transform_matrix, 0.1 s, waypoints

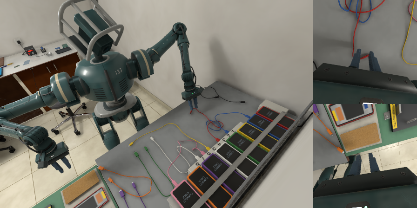R 332 -329 119, 17 4 -99, 14 -99 -1, 23. L 271 434 59, 34 2 -94, 0 -100 -2, 24. Base. Camera 852 -43 766, -70 27 -66, 44 89 -10
right matrix: 0.976 0.137 0.168 0.332 0.133 -0.991 0.035 -0.329 0.171 -0.012 -0.985 0.119; gripper: 0.023
left matrix: 0.939 -0.002 0.344 0.271 -0.008 -1.000 0.017 0.434 0.344 -0.018 -0.939 0.059; gripper: 0.024
base: 0.000 0.000 0.000

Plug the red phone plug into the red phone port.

right matrix: 0.976 0.134 0.171 0.332 0.131 -0.991 0.033 -0.328 0.174 -0.010 -0.985 0.119
left matrix: 0.874 -0.366 0.319 0.263 -0.349 -0.930 -0.111 0.431 0.338 -0.015 -0.941 0.059
base: 0.000 0.000 -0.001
